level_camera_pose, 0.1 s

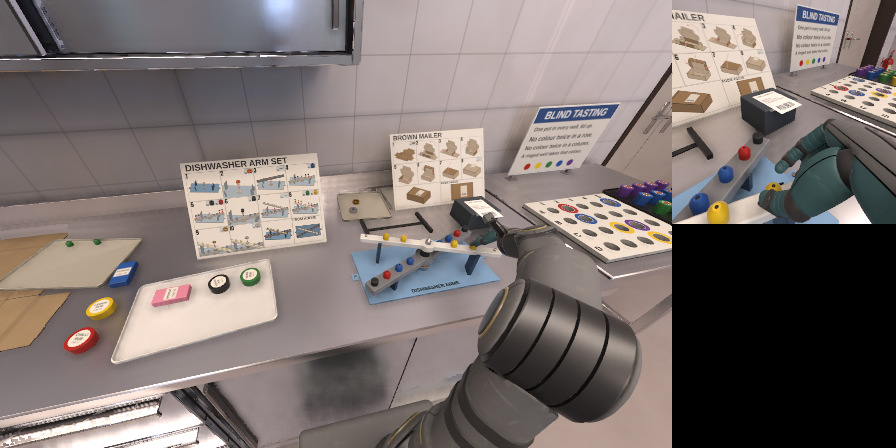R 386 440 503, -37 77 52, 81 -1 58, 12, tips 13 22 104, 13 57 106, 5 36 59. Base. Camera 564, 0 61 80, 100 0 0
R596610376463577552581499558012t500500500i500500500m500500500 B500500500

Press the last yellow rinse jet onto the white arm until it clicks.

R596610376463577552581499558003t500506500i500493499m500500503
